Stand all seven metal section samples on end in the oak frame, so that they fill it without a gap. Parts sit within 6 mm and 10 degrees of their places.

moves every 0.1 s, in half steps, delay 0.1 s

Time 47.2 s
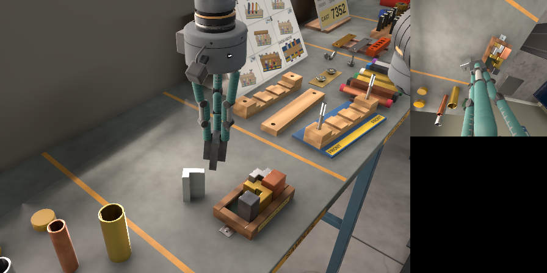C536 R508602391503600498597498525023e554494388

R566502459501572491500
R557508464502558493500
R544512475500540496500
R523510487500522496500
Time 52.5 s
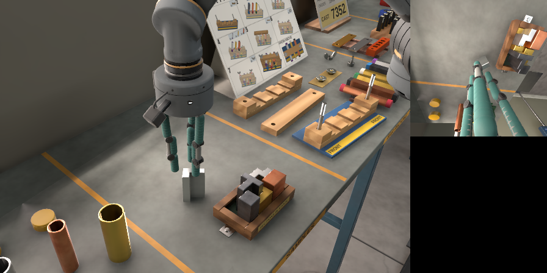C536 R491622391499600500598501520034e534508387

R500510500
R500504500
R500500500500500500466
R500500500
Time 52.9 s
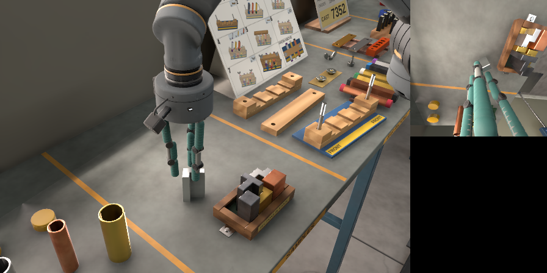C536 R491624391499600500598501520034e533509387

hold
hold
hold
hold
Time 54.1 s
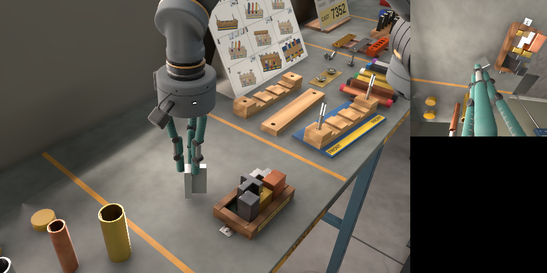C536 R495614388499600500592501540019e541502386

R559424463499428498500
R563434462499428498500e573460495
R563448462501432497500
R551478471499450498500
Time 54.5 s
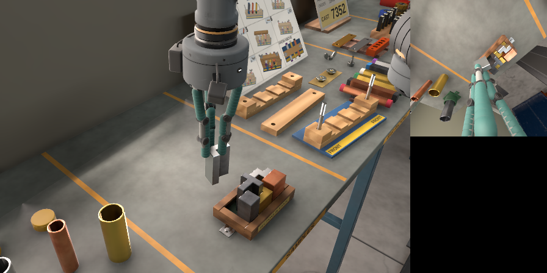C536 R506601381498600501564501577019e557492383

R531508480499470496500
R513520489499484496500
R503516497
R502506499500498500500
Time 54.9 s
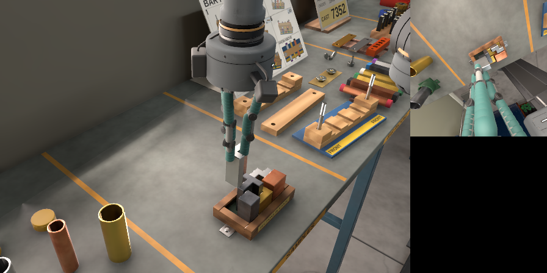C536 R512602378500600500547500588019e558491383

hold
R500500500
hold
hold
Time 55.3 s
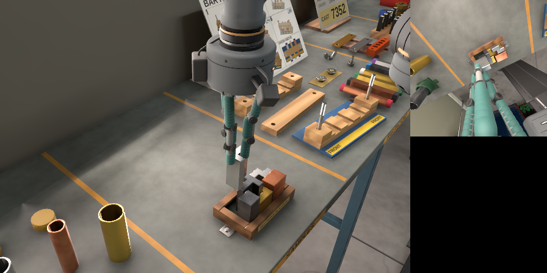C536 R512602378500600500547500588019e558492383

R500504500500498500500
R500510500
R500516500
R500520500
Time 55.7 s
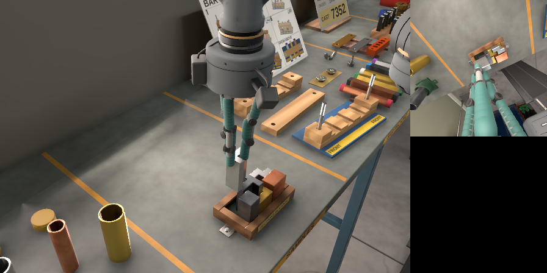C536 R512604378500600500546500589019e556492382

R502534499
R502544499
R502548499
R501546502
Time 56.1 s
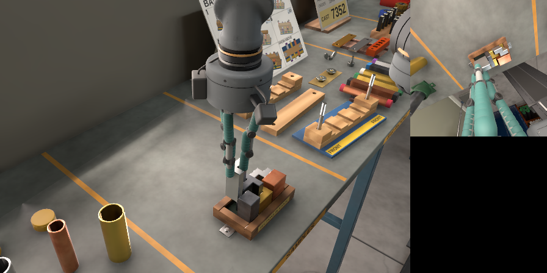C536 R512614377500600500546500589019e551496382

R501538502
R500530500
R502518499
R502508499
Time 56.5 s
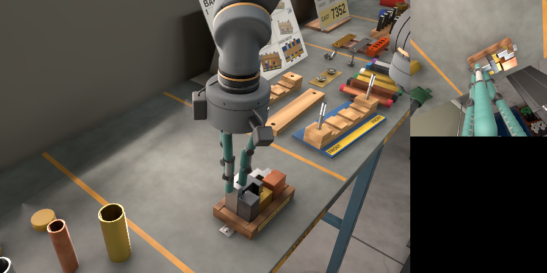C536 R512620377500600500546500589019e546499381

hold
hold
R500502500500500500510
R500502500500500500508
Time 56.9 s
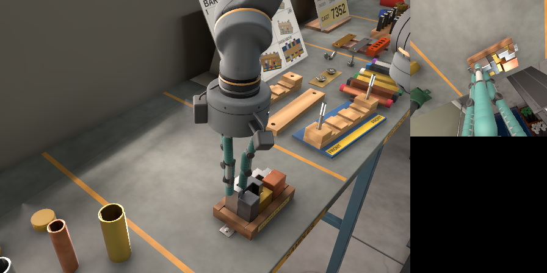C536 R512621377499600500546500589019e546499381

hold
hold
R500494500
R500484500
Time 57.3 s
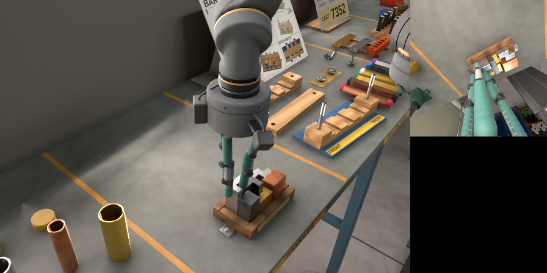C536 R512621377500600500546500589027e547499381

R495460504
R487434511
R476420522500500500540
R462422535500500500540
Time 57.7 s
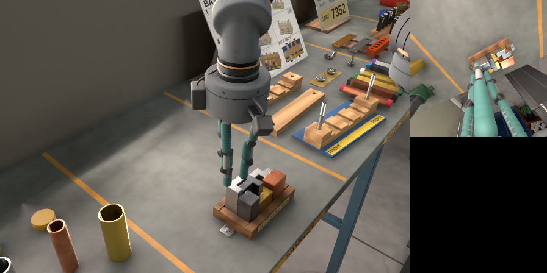C536 R510610379499600500546500589027e553494383

R454434543500500500540
R454450543500500500540
R463466533502500499537
R478482521
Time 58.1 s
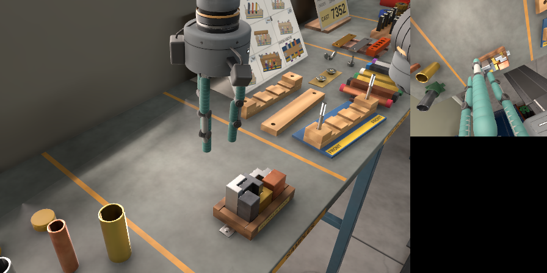C536 R502597388499600500546500589056e553494387

R490492508
R497498503500500500500
hold
hold
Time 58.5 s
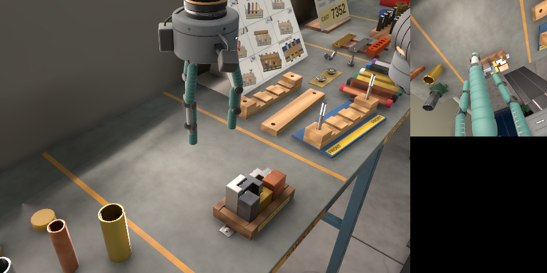C536 R500595390499600500546500589080e552494387

hold
hold
hold
hold
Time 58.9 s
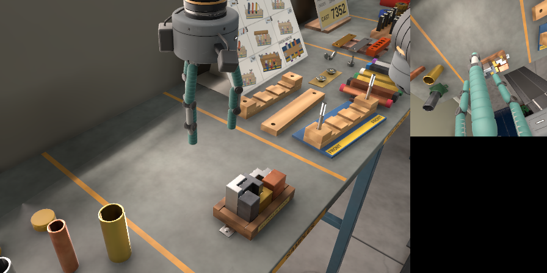C536 R500595390499600501546500589080e552494387

hold
hold
hold
hold
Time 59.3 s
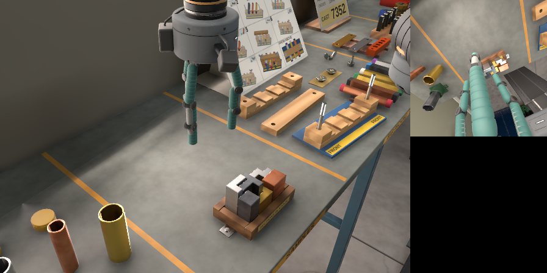C536 R500595390499600501546500589080e552494387

done
